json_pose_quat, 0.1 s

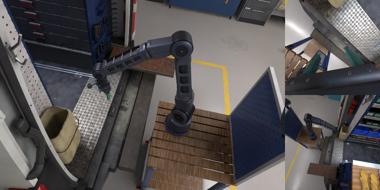R 697 -39 1103, -8 2 -100, 81 -59 -7, 80. Camera 373 756 2241, 5 -60 -80, -98 -19 9
{"arm": {"position": [0.697, -0.039, 1.103], "rotation": [0.026, -0.890, -0.454, 0.029], "gripper": 0.080}}

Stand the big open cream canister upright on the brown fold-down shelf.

{"arm": {"position": [0.749, 0.035, 1.103], "rotation": [0.028, -0.850, -0.526, 0.027]}}
